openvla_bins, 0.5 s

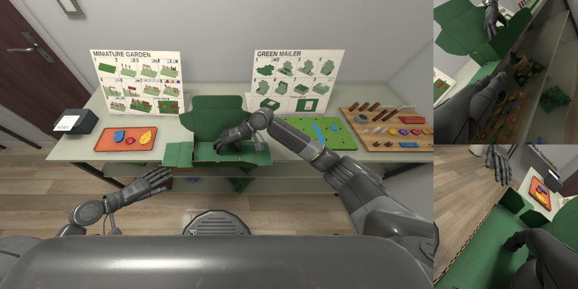R 53 27 660, -1 54 84, -100 0 -1, 82, tips 15 -1 124, 23 94 126, 6 98 125, -10 41 65, -21 39 58. L -260 204 607, 18 37 91, -67 73 -16, 30, tips 56 -104 74, 27 -144 96, 4 -153 102, -18 -145 97, -40 -123 85. Base. Head 0 55. Camera 1383, 0 -55 -84

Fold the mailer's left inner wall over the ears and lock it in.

128 128 128 128 128 128 217 128 128 128 128 128 128 128 128 128 128 128 128 128 128 128 141 111 144 139 117 94 79 128 128 128 128 128 128 128 128 128 128 128 128 128 128 128 128 128 128 128 128
